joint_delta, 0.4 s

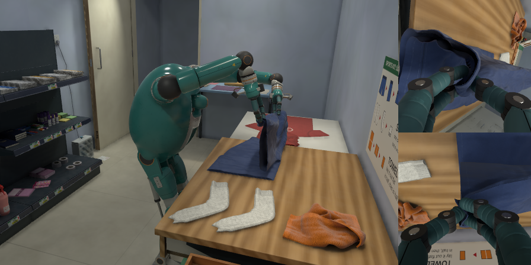R joints 90 91 -50 101 95 -90 -56, 513 -376 1117, 34 1 -94, 0 100 1, 0, tips 0 -8 145, 12 2 147, -12 5 147. L joints 85 60 -59 90 -64 54 -40, 568 59 1023, 15 -75 -65, 13 -64 76, 0, tips 0 10 145, 12 -3 147, -12 -2 146. Torso joints 457. Base. Camera 616 -1621 1476, -26 91 -33, 96 28 3

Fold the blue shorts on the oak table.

R557384481324453434431500t500525485i500479488m500480489 L499501501500501500499500t500477487i500520489m500519490 B500500500
